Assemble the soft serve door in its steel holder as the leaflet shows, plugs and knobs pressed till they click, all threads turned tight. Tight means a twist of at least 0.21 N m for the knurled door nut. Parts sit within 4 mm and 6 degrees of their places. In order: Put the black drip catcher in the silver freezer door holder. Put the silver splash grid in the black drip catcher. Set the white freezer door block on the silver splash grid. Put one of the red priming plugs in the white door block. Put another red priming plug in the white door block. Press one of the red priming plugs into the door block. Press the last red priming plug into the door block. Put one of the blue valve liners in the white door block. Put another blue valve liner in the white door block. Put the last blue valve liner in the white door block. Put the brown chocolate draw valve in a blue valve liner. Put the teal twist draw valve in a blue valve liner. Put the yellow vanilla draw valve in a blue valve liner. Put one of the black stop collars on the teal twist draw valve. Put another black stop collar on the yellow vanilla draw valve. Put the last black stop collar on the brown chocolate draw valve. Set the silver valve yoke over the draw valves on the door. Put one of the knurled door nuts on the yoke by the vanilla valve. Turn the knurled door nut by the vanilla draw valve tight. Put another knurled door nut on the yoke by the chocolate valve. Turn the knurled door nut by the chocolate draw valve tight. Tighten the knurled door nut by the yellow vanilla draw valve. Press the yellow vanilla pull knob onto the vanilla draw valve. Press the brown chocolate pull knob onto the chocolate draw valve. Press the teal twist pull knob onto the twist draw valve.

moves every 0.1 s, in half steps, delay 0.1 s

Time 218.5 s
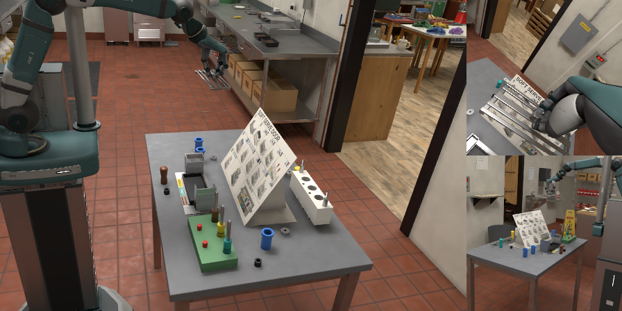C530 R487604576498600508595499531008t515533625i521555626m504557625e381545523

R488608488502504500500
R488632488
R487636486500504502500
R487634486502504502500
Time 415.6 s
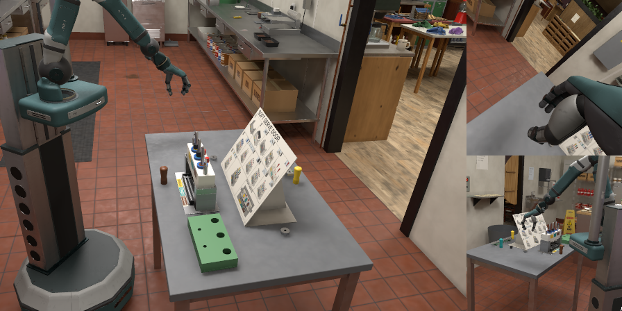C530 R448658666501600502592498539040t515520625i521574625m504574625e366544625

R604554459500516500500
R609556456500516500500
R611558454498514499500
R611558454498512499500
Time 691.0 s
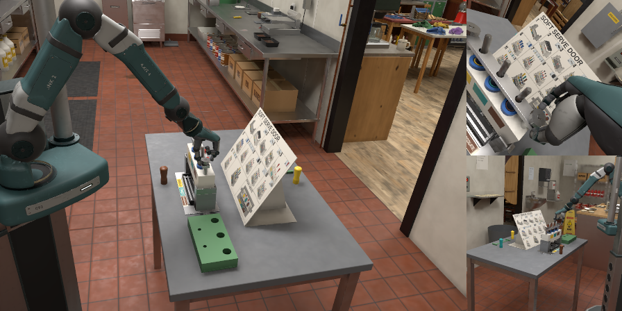C530 R487669541500600500587500549020t508521624i522568625m506544570e411552495

Rt494509499i506492499
Rt503511499i498490498
Rt508513499i493488497
Rt510508500
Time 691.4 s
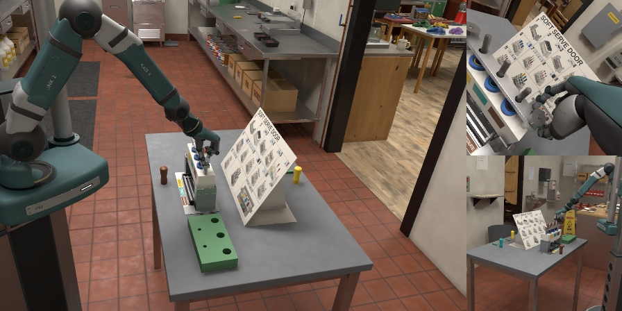C530 R487669541500600500587500549006t501531624i531559625m506544570e411552495

R498502499
Ri494491497
Rt510506499
Rt511506498i494491496
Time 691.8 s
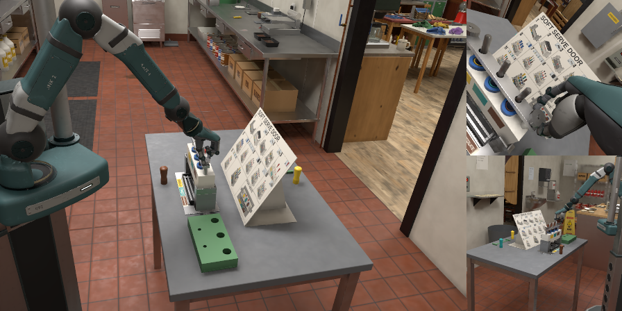C530 R487669541500600500587500549007t503531624i528560625m506544570e411552495

Rt511507498i494491496
Rt512508498i494491496
Ri495490496
Rt510509497i496490496
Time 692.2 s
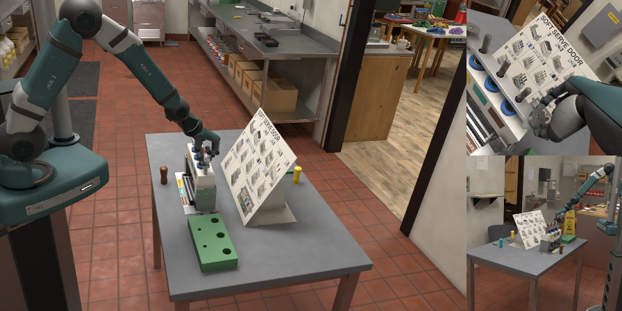C530 R487669541500600500587500549012t508527624i522563625m506544570e411552495

Rt504498500i498500500
Rt502496500i499503500
Rt500495500i500504500
Rt498497500i502503499
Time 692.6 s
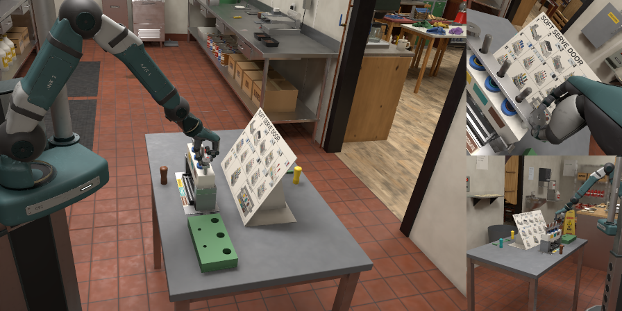C530 R487669541500600500587500549017t511523624i519566625m506544570e411552495

Rt494499500i507500500
Rt489503500i510496500
Rt489506500i511494500
Rt494507500i506493500
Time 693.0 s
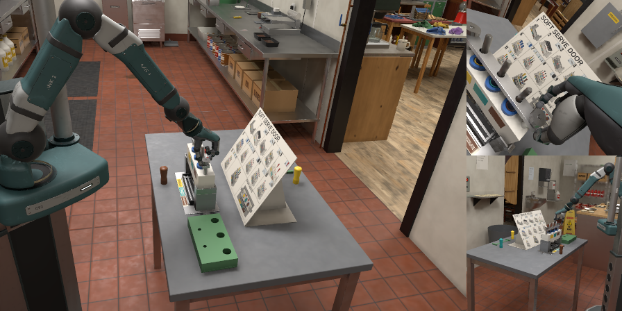C530 R487669541500600500587500549017t503523624i528565625m506544570e411552495

Rt501509500i499492499
Rt507512499i494489497
Rt509512499i493488497
Rt509506500i495491497
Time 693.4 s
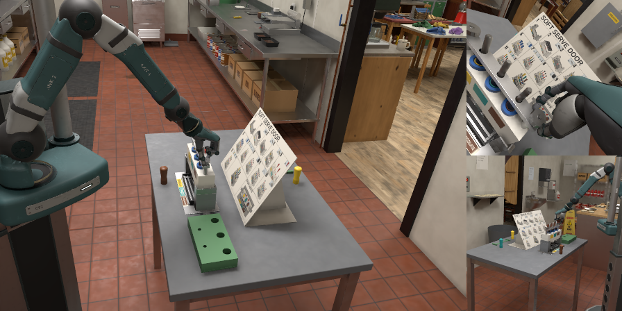C530 R487669541500600500587500549005t501532624i530559625m506544570e411552495

Ri495491497
hold
Rt508507499i495491497
hold
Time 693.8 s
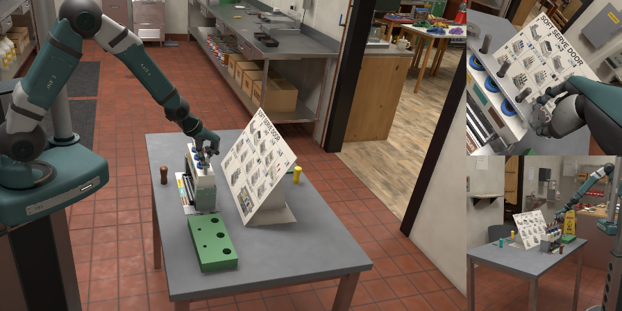C530 R487669541500600500587500549006t503530625i529559625m506544570e411552495

Rt508507499i495491497
Rt508507499i495491496
hold
Ri496491496
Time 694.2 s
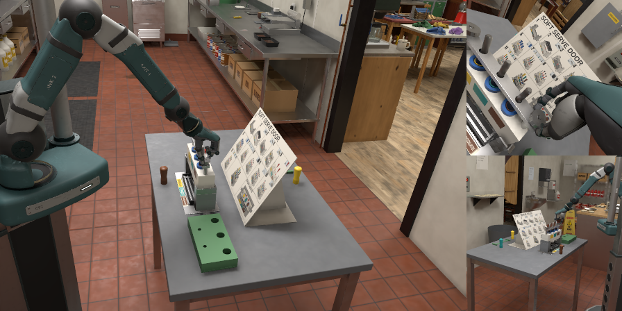C530 R487669541500600500587500549008t504529625i527560625m506544570e411552495

Rt504508498i497492497
Rt499501499i500498499
Rt496496500i503503500
Rt498495500i502504500
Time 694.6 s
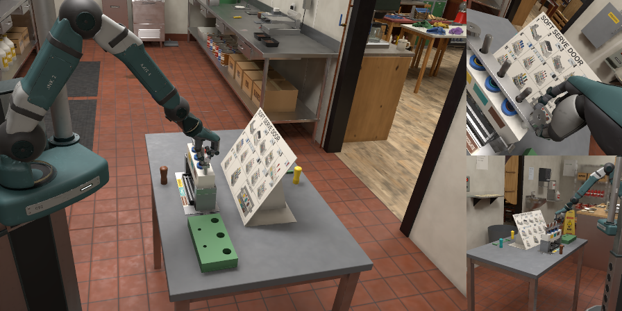C530 R487669541500600500587500549010t503528624i527562625m506544570e412552495

Rt502494500i497505500
Rt508494500i492505500
Rt511496500i489504500
Rt499500500i501500500
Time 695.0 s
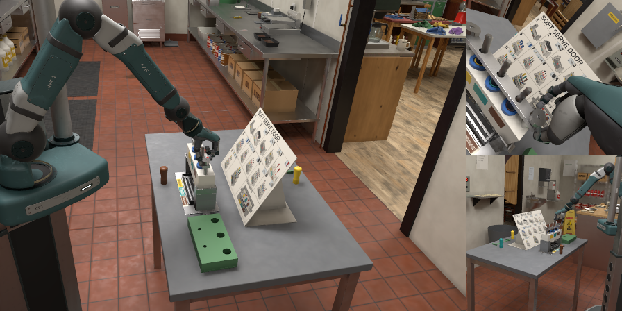C530 R487669541500600500587500549019t507522624i523568625m506544570e411552495

Rt501501500i499501500m500500502
Rt505501500i496503500m500500505
hold
Rt505498500i496504500
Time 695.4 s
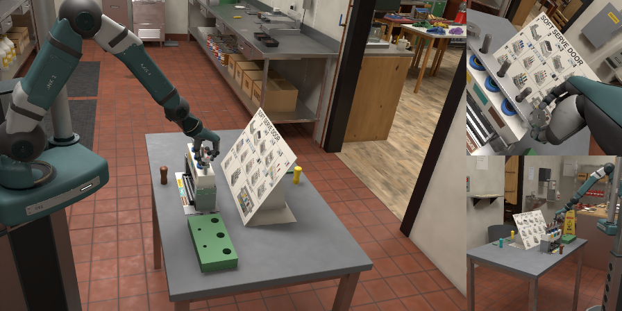C530 R487669541500600500587500549020t512522624i518570625m506544573e411552495

R500504500i498502500
R498504499
hold
hold
Rt500504500i500497500
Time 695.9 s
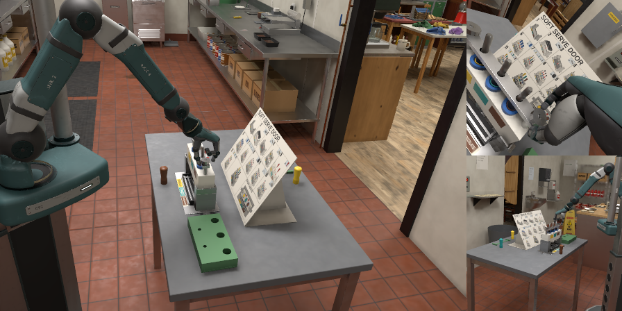C530 R486669541500600500587500549023t515520624i515573625m506544575e412552495

Rt500506500i500496500
Ri500496500
Rt500505500i500496500
Rt500499500i500496500
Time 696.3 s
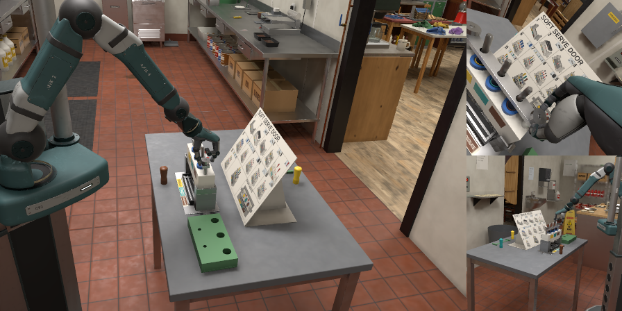C530 R486669541500600500587500549017t515525624i516569625m506544575e412552495

Ri500496500
Rt500501500i499500500
R500502500t500506499i500497499m500500499
Rt501510498i501493498m500500497
Rt501512497i502491497
Ri501491498m500500497
Rm500500497
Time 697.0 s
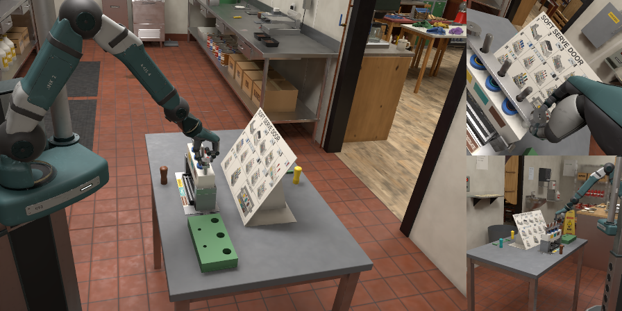C530 R486669541500600500587500549014t515526624i516565625m507544572e412552495

Rm500500497
Rm500500497
Rm500500497
hold
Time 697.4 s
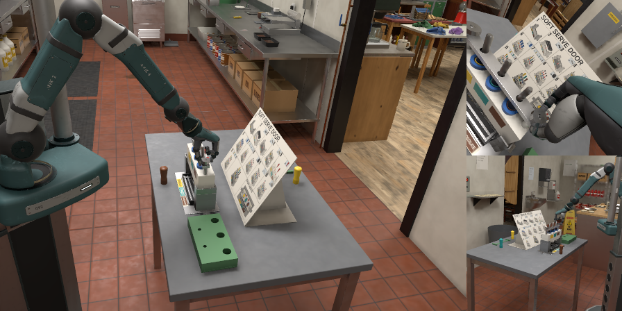C530 R486669541500600500587500549014t515526624i515565625m507544568e412552495

Rm500500497
hold
Rm500500497
hold
hold
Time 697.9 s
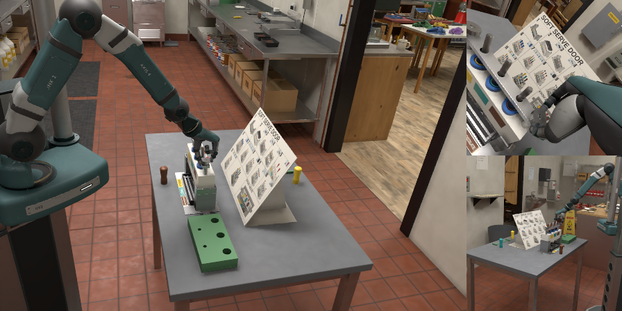C530 R486669541500600500587500549014t515526624i515565625m507544564e412552495

Rt501507498i501493498m500500502
Rt500497500i500503500m500500503
Rt499495500i501505500m500500503
Rt494497500i506504500m500500503
Rt487502500i512499500
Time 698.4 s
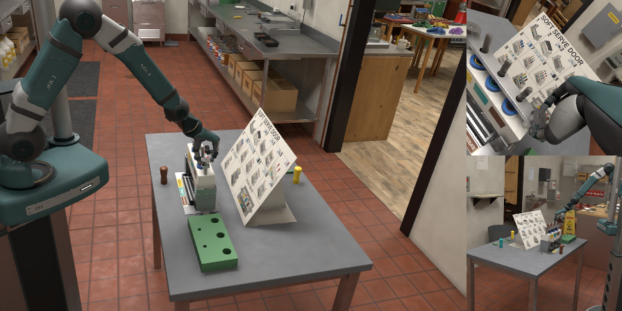C530 R486669541500600500587500549019t514523624i516569625m507544566e412552495

Rt484507500i515494500m500500502
Rt488509500i511492500m500500502
Rt497509500i504491499
Rt505511499i496489498
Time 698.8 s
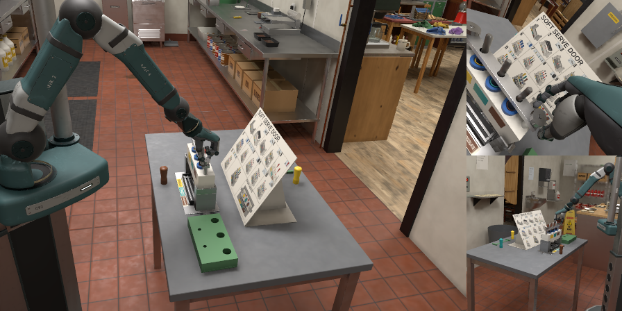C530 R486669541500600500587500549010t498529624i532563625m507544569e412552495

Rt509512499i493488497m500500501
Rt510507500i494491498
hold
Rt511505499i494492497m500500501
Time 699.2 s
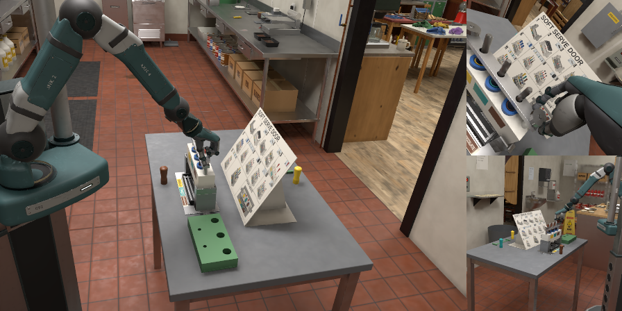C530 R487669541500600500587500549003t501533624i530559625m507544570e412552495

Rt511506498i492492496
Rt513506498i492492496
Rt513508497i492492496
Rt513509497i493491496
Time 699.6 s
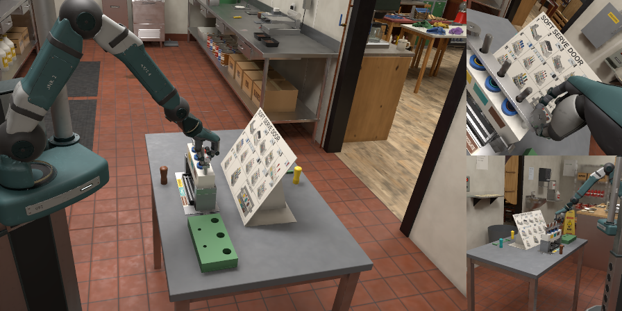C530 R487669541500600500587500549010t505529624i524563625m507544571e412552495

Rt512511497i494490497
Rt510512497
Rt506499500i498501500
Rt504496500i499504500
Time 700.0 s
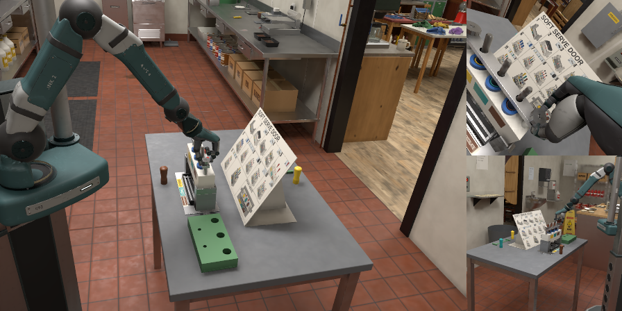C530 R486669541500600500587500549013t514526624i515565625m507544571e412552495

Rt503496500i500505500
Rt498497500i503503500
Rt489500500i509500500
Rt483505500i515495500
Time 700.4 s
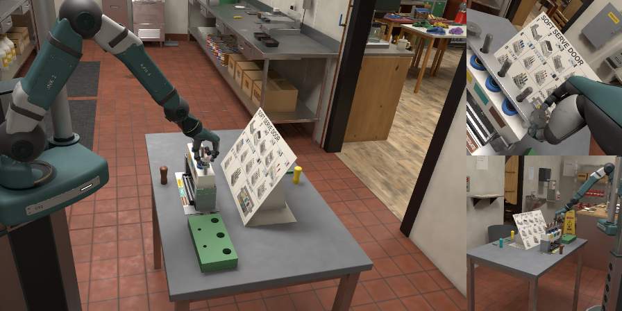C530 R486669541500600500587500549020t515522624i517570625m507544571e412552495

Rt484508500i515492500
Rt492509499i508492499
Rt501511499i499490498
Rt508512499i494488497
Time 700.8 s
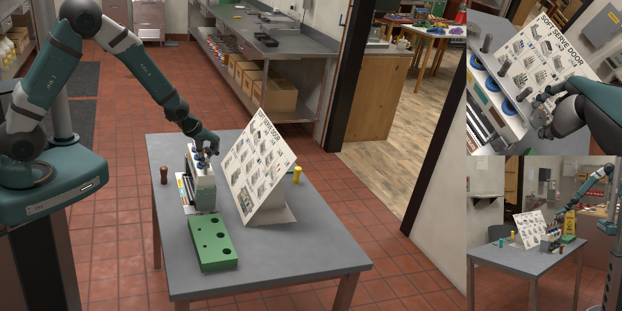C530 R486669541500600500587500549008t498530624i532561625m507544571e412552495

Rt509511499i493489497
Rt510506500i494492498
Ri494492497
Rt511505499i493492497
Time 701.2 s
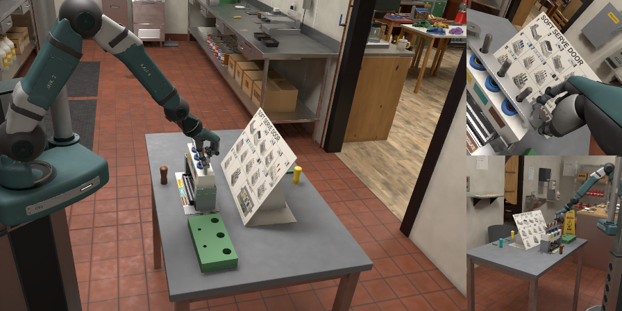C530 R487669541500600500587500549004t501533624i529560625m507544571e412552495

Rt512506498i493492496
Rt513507497i492492496
Rt513509497i493491496
Rt513510497i494490496
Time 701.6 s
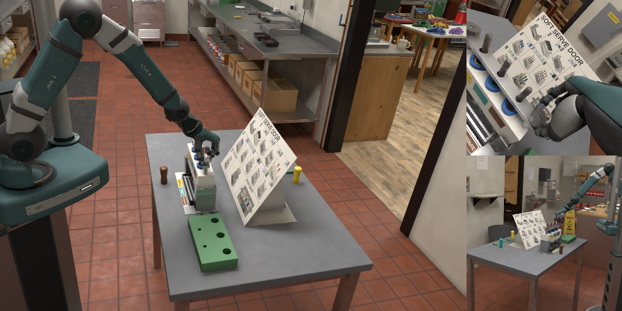C530 R487669541500600500587500549011t507528624i522563625m507544571e412552495

Rt511511497i496490497
Rt509512497
Rt504498500i498503500
Rt503495500i499505500
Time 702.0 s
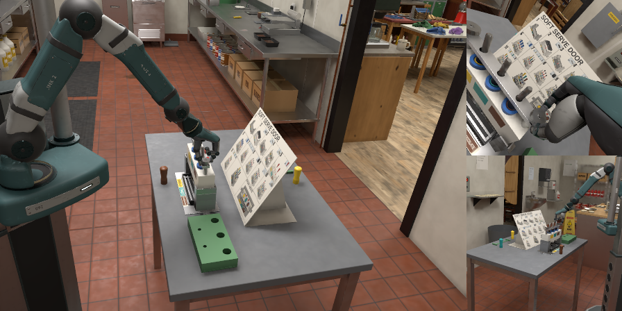C530 R487669541500600500587500549013t514526624i515565625m507544571e412552495

Rt501496500i501505500
Rt493498500i507502500
Rt485503500i513497500
Rt483507500i516493500
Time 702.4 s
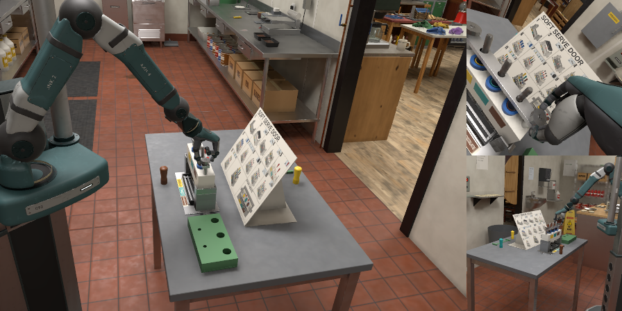C530 R486669541500600500587500549020t512522624i519570625m507544571e412552495

Rt488509500i511492500
Rt498510500i503491499
Rt506512499i495489498
Rt510512499i493488497
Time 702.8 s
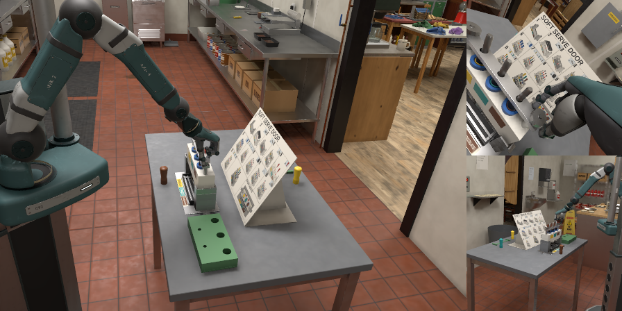C530 R486669541500600500587500549005t499532625i532560625m507544571e412552495

Rt510506500i494491498
Ri494492497
Rt510506499i493492497
Rt511506498i493493496
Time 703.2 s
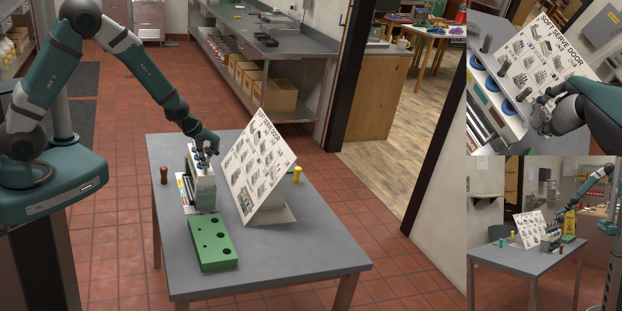C530 R486669541500600500587500549005t502532625i529560626m507544571e412552495

Rt512507497i492492496
Rt513509497i493492496
Rt512510497i493491496
Rt511511497i495490497
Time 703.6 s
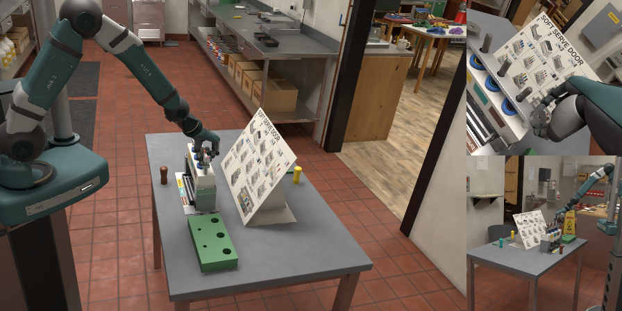C530 R487669541500600500587500549012t508527624i521564625m507544571e412552495

Rt510512497
Rt505499500i498502500
Rt503496500i499505500
Rt501496500
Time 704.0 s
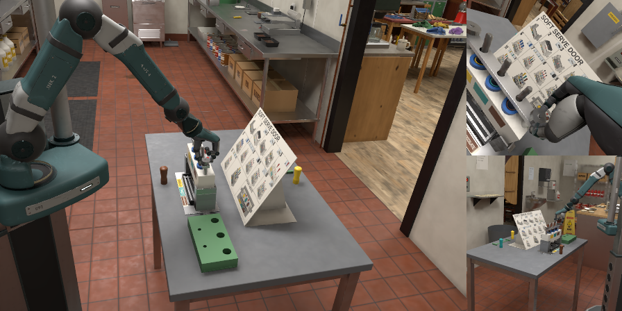C530 R486669541500600500587500549015t515525625i515566625m507544571e412552495

Rt496497500i504503500
Rt488501500i511499500
Rt483506500i516494500
Rt485509500i514492500
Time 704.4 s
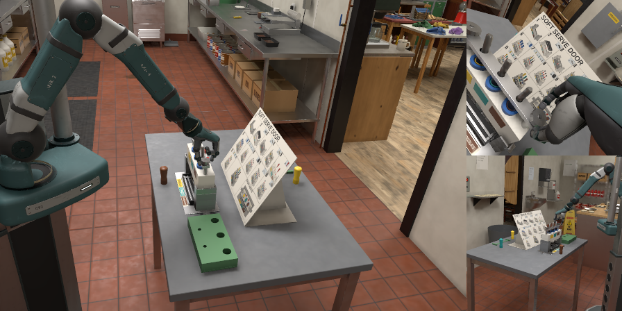C530 R486669541500600500587500549019t508523625i523569625m507544571e412552495

Rt494509499i506492499
Rt504511499i498490498
Rt509512499i493488497
Rt510507500
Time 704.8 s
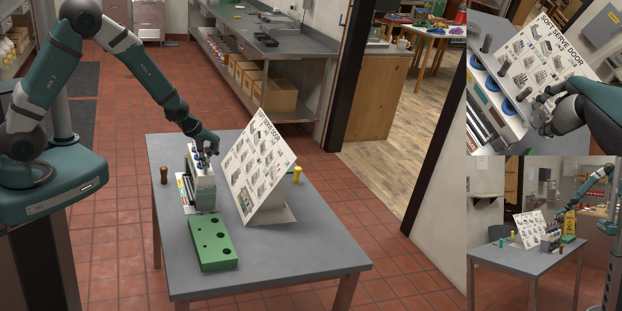C530 R486669541500600500587500549003t500533624i531559625m507544571e412552495

Ri494492498
Rt510506499i494492497
Rt511506498i493492496
Rt512507497i493492496
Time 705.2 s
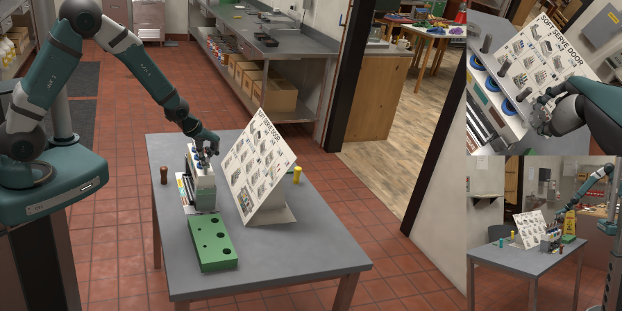C530 R486669541500600500587500549006t502531625i528560625m507544571e412552495

Rt512508497i492492496
Rt513509497i493491497
Rt512511497i494490497
Rt511512497
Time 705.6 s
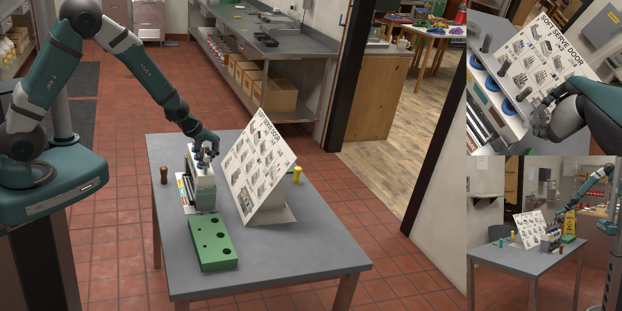C530 R487669541500600500587500549013t510527624i519564625m507544571e412552495

Rt506500500i497501500
Rt503497500i498503500
Rt503496500i499505500
Rt499497500i501504500
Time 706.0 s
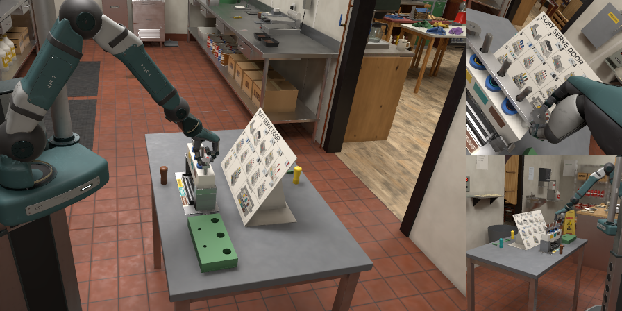C530 R486669541500600500587500549017t516524624i515567625m507544571e412552495

Rt491500500i508501500
Rt484504500i514496500
Rt483508500i516492500
Rt490509499i510492499
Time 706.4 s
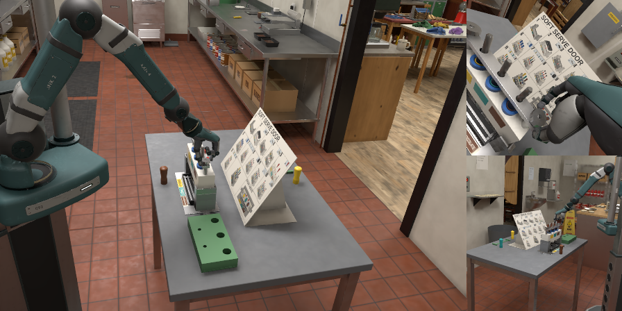C530 R486669541500600500587500549017t504524625i526567626m507544571e412552495

Rt500510499i501491498
Rt507512499i494489497
Rt509511499i493489497
Rt509506500i494492498
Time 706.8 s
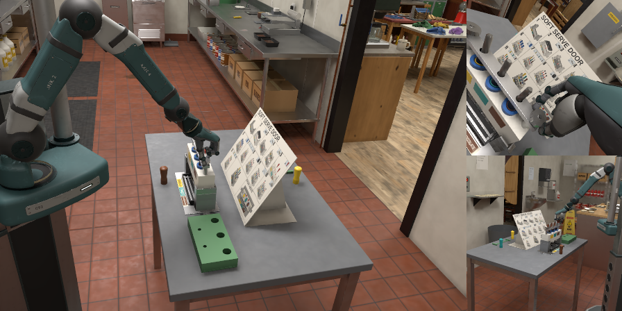C530 R486669541500600500587500549003t500534624i530559624m507544571e412552495

Rt510506500
Rt511506499i494492497
Rt512506498i493492496
Rt512507497i492492496
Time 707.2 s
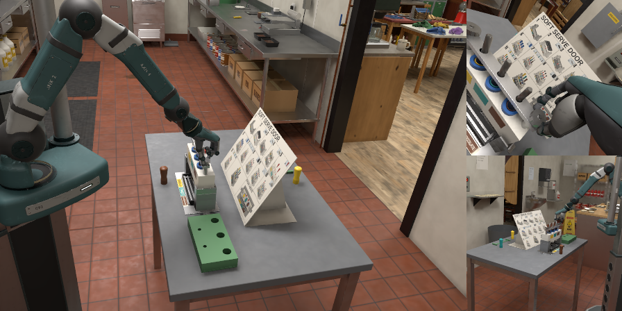C530 R487669541500600500587500549006t503531625i528561625m507544571e412552495

Rt513508497i492492496
Rt512510497i493491497
Rt511512497i495490497
hold
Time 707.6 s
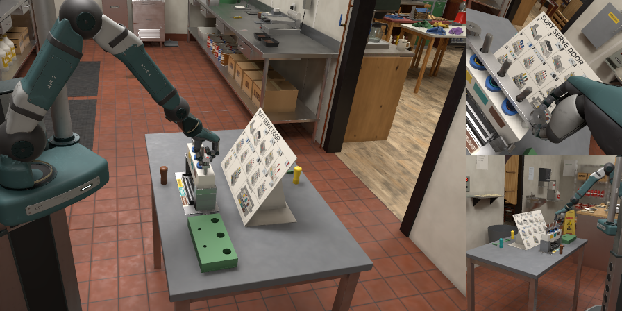C530 R487669541500600500587500549013t511526624i518564625m507544571e412552495

Rt505499500i498502500
Rt503496500i499505500
Rt502496500
Rt495498500i505503500
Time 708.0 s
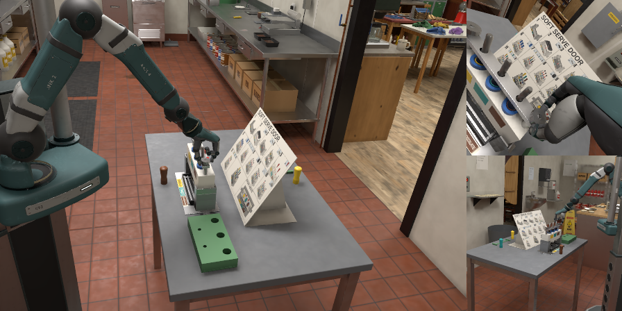C530 R486669541500600500587500549018t516523624i515568625m507544571e412552495

Rt487502500i513499500
Rt483506500i516494500
Rt487509500i513492500
Rt495510499i504491499
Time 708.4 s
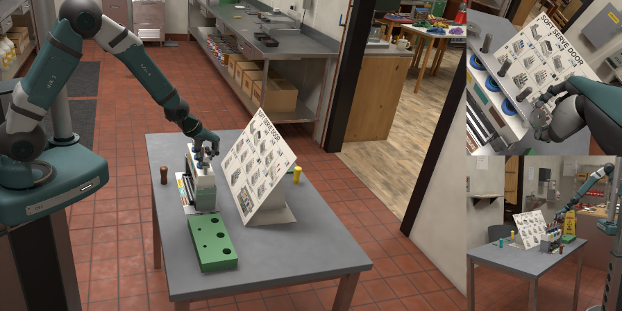C530 R486669541500600500587500549015t501525625i530566625m507544571e412552495

Rt504511499i496489498
Rt509512499i493488497
Rt510506500i494491498
hold
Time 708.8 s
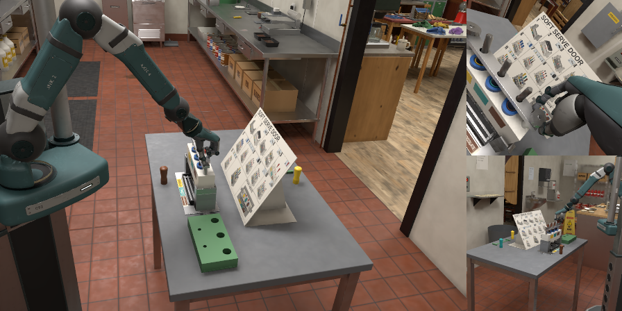C530 R486669541500600500587500549003t500534624i530559625m507544571e412552495

Rt511505499i494492497
Rt511506498i493493496
Rt513506498i492493496
Rt513507498i492492497
